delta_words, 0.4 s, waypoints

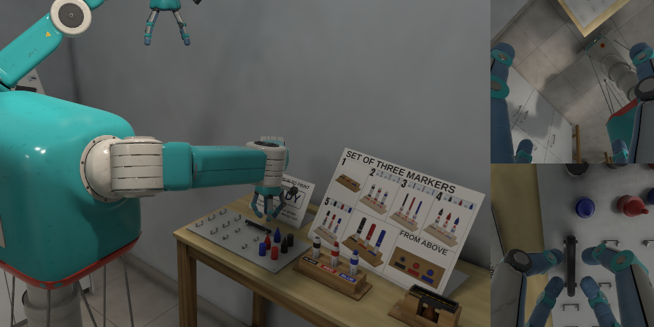R 88 675 1235, 0 100 -1, -100 -1 -9, 28, tips 0 -21 123, 21 0 124, 0 21 123, -21 0 123. L -212 173 1303, 0 100 0, 83 0 -56, 126, tips 0 73 123, 73 0 123, 0 -73 123, -73 0 123. Base. Camera 751, 1 38 92, 100 -3 0

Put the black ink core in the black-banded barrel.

R down 11 away 1 tipaway 0 open 1t500500500i499500499m500500500r500500500 L right 0 B500500500
